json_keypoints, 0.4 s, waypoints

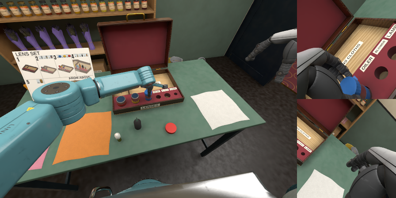R 381 -420 372, 0 0 -100, 100 0 0, 96, tips 15 -12 123, 21 106 124, 4 106 125. L 581 -79 100, 0 0 -100, -99 14 0, 35, tips 16 -21 124, 22 -70 125, 3 -73 125. Base. Head -8 50. Camera 123 -11 585, 64 -9 -77, -14 -99 0
{"right": {"points": [381.3, -420.0, 491.6, 323.4, -420.1, 371.5, 439.4, -420.0, 371.6], "thumb": [15.0, -12.0, 123.1], "index": [21.2, 105.6, 124.3], "middle": [4.0, 106.3, 125.3]}, "left": {"points": [580.6, -79.0, 219.7, 553.3, -75.1, 99.7, 607.8, -83.0, 99.7], "thumb": [16.1, -21.4, 124.5], "index": [21.8, -70.3, 124.9], "middle": [3.5, -72.6, 124.5]}, "base": [0.0, 0.0, 0.000], "head": [-0.141, 0.871]}

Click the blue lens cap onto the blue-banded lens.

{"right": {"points": [381.4, -420.0, 491.3, 323.4, -420.0, 371.3, 439.4, -420.0, 371.3]}, "left": {"points": [581.0, -78.9, 224.5, 561.0, -76.1, 104.6, 600.2, -81.8, 104.5], "thumb": [16.6, -42.8, 118.6], "index": [21.0, -57.3, 121.1], "middle": [4.0, -65.5, 122.6]}}
